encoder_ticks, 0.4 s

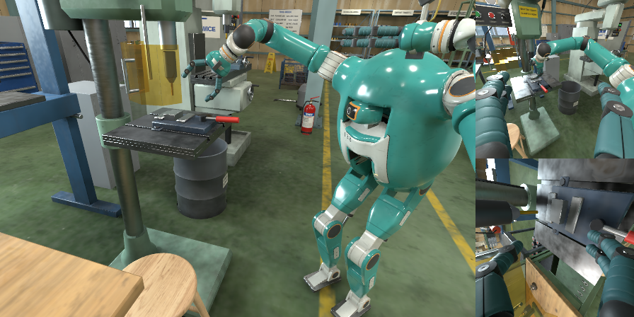R joints 133 82 -98 108 -114 87 86, 604 -365 1055, 53 -46 -71, -63 34 -70, 96, tips 0 -57 146, 12 56 147, -12 56 147. L joints 66 52 19 141 -78 66 -77, 337 78 1230, 24 -97 -7, -97 -24 -5, 126, tips 0 75 145, 12 -74 147, -12 -74 147. Torso joints 407. Camera 926 543 1241, -43 -79 -44, -88 47 3
3556,2976,928,3271,754,3034,3022,96,0,-57,146,12,56,147,-12,56,147,2804,2640,2266,3654,1164,2799,1173,126,0,75,145,12,-74,147,-12,-74,147,407

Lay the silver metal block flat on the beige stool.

3507,3009,959,3226,786,3014,3506,97,0,-58,146,12,56,147,-12,56,146,2803,2640,2266,3654,1164,2799,1172,126,0,75,145,12,-74,147,-12,-74,147,407
